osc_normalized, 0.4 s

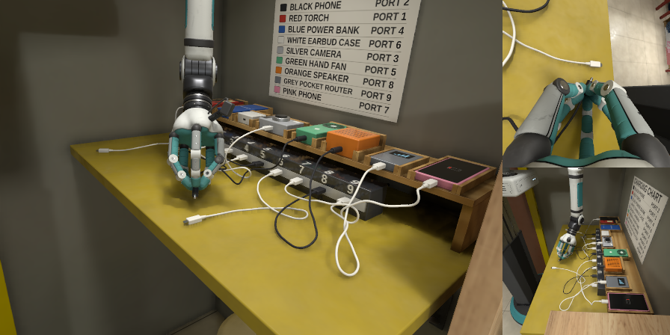R 351 -150 43, -36 -54 -76, -67 72 -20, 8, tips 0 -13 145, 9 -3 144, 7 9 145, -5 11 145, -10 -5 144. Base. Camera 27 -681 300, 62 71 -34, 77 -64 5

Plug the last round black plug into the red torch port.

[0.033, -0.074, 0.104, -0.087, 0.037, 0.413, 1.00, 0.000, 0.000, 0.000, 0.000, 0.000, 0.000, 0.000, 0.000, 0.000, 0.000, 0.000, 0.000, 0.000, 0.000, 0.000, 0.000, 0.000, 0.000]
